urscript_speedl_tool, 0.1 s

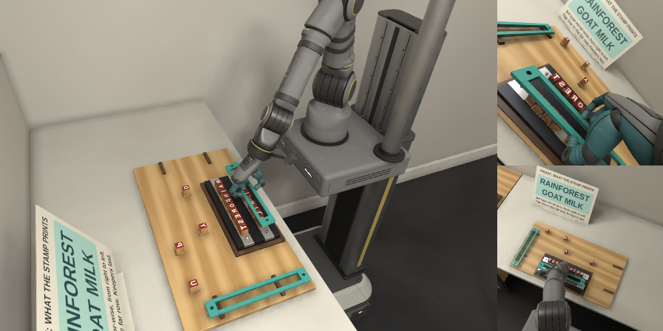R 31 685 723, 16 98 8, -89 18 -41, 20, tips 14 17 91, 14 60 91, 5 37 53. Base. Camera 754, 3 63 77, 100 -5 0

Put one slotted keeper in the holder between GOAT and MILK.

speedl(in_tool([0.000, 0.000, 0.000, 0.00, 0.00, 0.00]), a=5)
rq_move(241)
set_thumb([0.000, 0.000, 0.000])
set_index([0.000, 0.000, 0.000])
set_middle([0.000, 0.000, 0.000])
set_base([0.000, 0.000, 0.00])
